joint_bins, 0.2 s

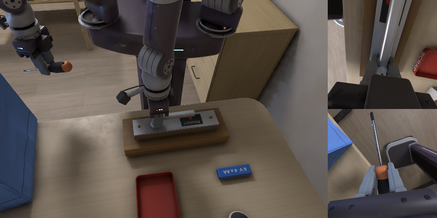R joints 45 4 27 138 0 12 -127, 210 -337 166, -1 1 -100, -99 14 1, 26. L joints -31 28 24 115 -2 12 138, 331 28 103, 0 1 -100, 97 26 0, 24. Torso joints 849. Base. Camera 694 69 621, -62 -4 -79, -9 100 2

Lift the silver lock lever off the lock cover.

128 128 128 128 128 128 128 0 128 127 128 128 128 128 128 0 128 128 128 128
